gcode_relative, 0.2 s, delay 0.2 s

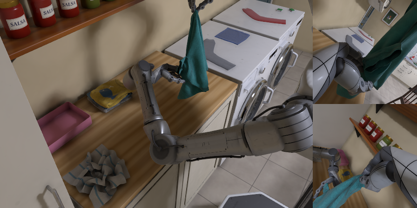R 576 -53 503, 24 15 -96, 71 65 28, 0, tips 19 50 131, 18 62 135, 6 57 135, -11 54 132. L 581 6 212, -80 -50 -34, -53 85 0, 32, tips 15 -27 134, 25 -75 135, 6 -75 135, -11 -76 131. Base. Camera 65 828 915, 47 -58 -67, -78 -63 0

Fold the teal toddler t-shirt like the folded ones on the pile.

T2 G91 G1 X0.0 Y0.0 Z0.0 A0.0 B0.0 C0.0 S31.8
